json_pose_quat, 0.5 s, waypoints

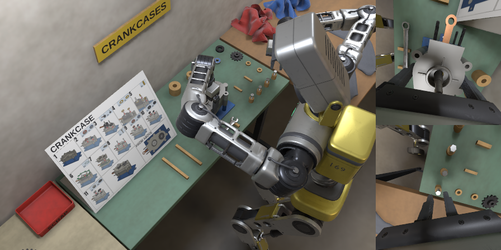R 278 -369 76, 0 0 -100, 94 33 0, 25. L 444 -38 99, 0 0 -100, 98 -19 0, 103. Base. Camera 40 769 1282, 28 -48 -83, -87 -50 0
{"right": {"position": [0.278, -0.369, 0.076], "rotation": [0.001, -0.580, -0.815, 0.000], "gripper": 0.025}, "left": {"position": [0.444, -0.038, 0.099], "rotation": [0.001, 0.772, 0.636, 0.000], "gripper": 0.103}, "base": [0.000, 0.000, 0.000]}

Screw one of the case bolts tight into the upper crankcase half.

{"right": {"position": [0.278, -0.368, 0.076], "rotation": [0.000, -0.582, -0.813, 0.000]}, "left": {"position": [0.444, -0.038, 0.097], "rotation": [0.002, 0.774, 0.634, 0.001], "gripper": 0.110}}
